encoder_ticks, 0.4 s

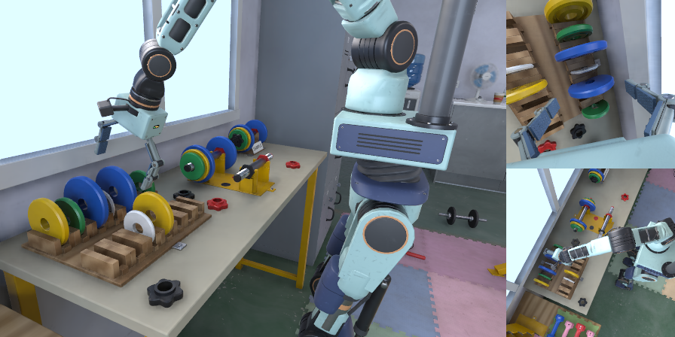R joints -48 48 -19 102 -9 13 -42, 562 273 121, 42 -2 -91, 91 -4 42, 138. Torso joints 441. Base. Camera 25 828 377, 33 -89 -31, -93 -36 5
1498,2593,1833,3205,1946,2192,1576,138,441,0,0,2048

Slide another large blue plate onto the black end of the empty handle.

1525,2655,1847,3160,1946,2173,1574,138,441,0,0,2048
